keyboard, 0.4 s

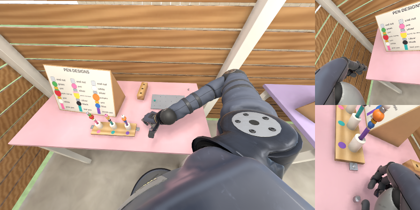R -45 586 292, 1 100 0, -81 1 58, 12, tips 18 28 106, 17 66 107, 7 43 74, -10 40 66, -21 39 59. L -514 179 53, 0 100 0, 56 0 -83, 96, tips 15 12 123, 21 -106 124, 4 -106 125, -13 -107 122, -28 -104 102. Base. Head -34 52. Camera 621, 0 79 62, 100 0 0

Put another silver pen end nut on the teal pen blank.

R> f26 s1
